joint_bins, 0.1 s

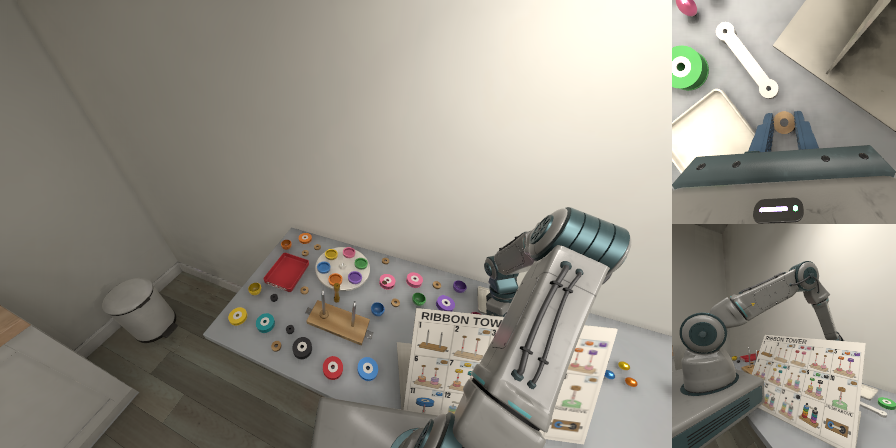R joints 34 55 8 95 -44 50 -36, 462 -321 15, -35 -30 -89, -66 75 1, 27. Torso joints 609. Base. Camera 8 161 779, 75 10 -65, 13 -99 0

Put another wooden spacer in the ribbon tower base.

128 126 128 129 129 129 127 0 128 128 128 128
